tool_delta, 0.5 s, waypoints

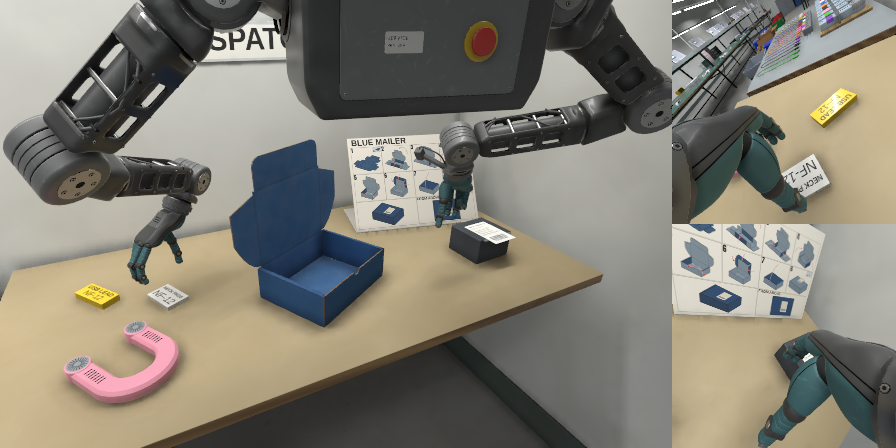R 274 423 921, -12 99 -9, 50 14 85, 96, tips 15 -12 123, 24 106 124, 6 106 125, -10 41 66. L -408 493 800, -1 100 0, 60 1 80, 85, tips 15 3 125, 21 -97 126, 4 -97 125, -13 -97 121. Base. Camera 577, 0 43 90, 100 0 0

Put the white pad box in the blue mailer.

R500500500t500500500i500500501m500500500r500500500 L490498575500500498499t500500500i500501500m500499500r500500500 B500500500
